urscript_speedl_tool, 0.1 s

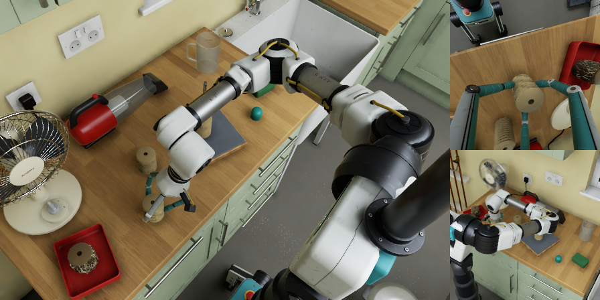R -115 934 423, -35 94 -1, -93 -35 -6, 53, tips 0 -32 199, 29 17 199, -28 16 199. Camera 995, 7 83 56, 100 -9 0

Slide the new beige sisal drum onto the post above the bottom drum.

speedl(in_tool([-0.034, 0.062, -0.204, 0.00, -0.04, 0.13]), a=5)
rq_move(199)
set_thumb([0.000, 0.000, 0.000])
set_index([0.000, 0.000, 0.000])
set_middle([0.000, 0.000, 0.000])
